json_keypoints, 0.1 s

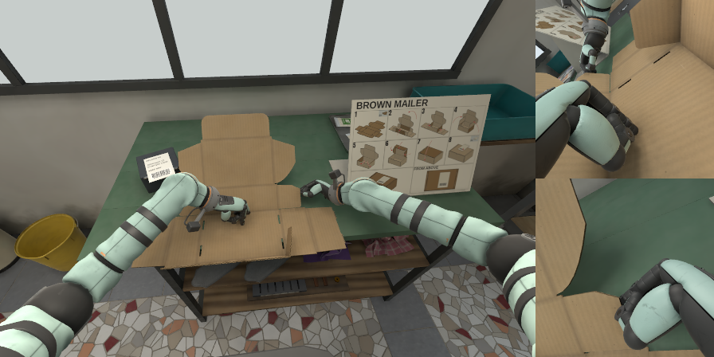R 562 -154 868, 5 91 -41, 88 -23 -40, 0, tips 18 37 68, 15 40 105, 5 36 63. L 486 22 853, -7 -18 -98, -23 96 -16, 0, tips 18 -37 67, 14 -40 105, 5 -37 63. Base. Head -6 41. Camera 119 -9 1412, 69 -8 -72, -11 -99 1
{"right": {"points": [555.8, -263.2, 917.5, 553.3, -151.5, 872.4, 571.0, -156.2, 864.4], "thumb": [18.1, 37.0, 67.6], "index": [14.7, 40.3, 104.6], "middle": [5.3, 36.2, 62.6]}, "left": {"points": [493.9, 43.5, 970.3, 483.5, 31.2, 850.9, 488.1, 12.0, 854.2], "thumb": [17.9, -36.9, 67.5], "index": [14.4, -40.3, 104.6], "middle": [4.8, -36.5, 62.8]}, "base": [0.0, 0.0, 0.000], "head": [-0.108, 0.722]}

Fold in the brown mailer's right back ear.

{"right": {"points": [542.3, -260.0, 928.4, 541.1, -149.3, 881.1, 559.0, -154.1, 873.6], "thumb": [17.9, 36.7, 67.0], "index": [14.7, 40.2, 105.2], "middle": [6.1, 35.5, 62.2]}, "left": {"points": [493.4, 42.4, 964.0, 483.0, 31.0, 844.6, 487.6, 11.8, 847.7], "thumb": [18.6, -37.8, 68.0], "index": [13.4, -46.0, 105.7], "middle": [4.8, -36.6, 62.7]}, "base": [0.0, -0.1, 0.000]}
